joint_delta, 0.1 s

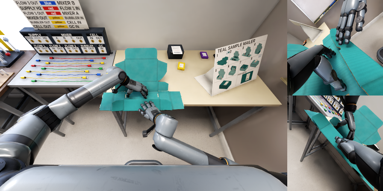R joints 0 37 -60 128 -12 -68 51, 373 -36 876, 5 2 -100, 94 34 5, 28, tips 58 103 74, 33 142 97, 6 153 101, -22 144 97. L joints 39 37 -49 91 81 -61 -49, 539 43 876, 2 -4 -100, 0 100 -4, 96, tips 17 13 121, 29 -104 124, 6 -106 124, -18 -106 121. Torso joints 738. Base. Head 0 55. Camera 113 -1 1483, 58 0 -82, 0 -100 0

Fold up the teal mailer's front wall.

R521491510485550479486499t500500500i500500500m500498502r500501499 L500485490464505499483491t504493502i500500500m500505502r500500500 T499 B500500500 E501500
